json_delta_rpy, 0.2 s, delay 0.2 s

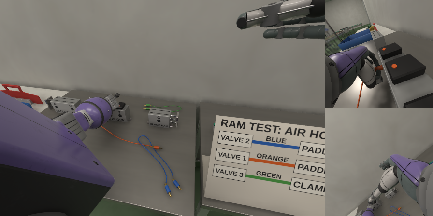R 355 102 573, 1 97 -23, 100 -1 -1, 96, tips 15 -12 123, 21 106 124, 4 106 125, -13 107 122. L 345 754 38, 17 31 -94, 52 -83 -18, 2, tips 16 -35 105, 20 -59 108, 6 -45 62, -10 -43 56. Base. Head 41 38. Camera 108 57 591, 60 52 -61, 66 -75 0

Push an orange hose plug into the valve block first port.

{"left": {"grip": 0.16, "thumb": {"thumb_x": -0.3, "thumb_y": 8.4, "thumb_z": 0.9}, "index": {"index_x": -1.6, "index_y": -8.6, "index_z": 0.4}, "middle": {"middle_x": 0.0, "middle_y": 1.5, "middle_z": 5.6}, "ring": {"ring_x": 0.0, "ring_y": 1.1, "ring_z": 5.0}}}
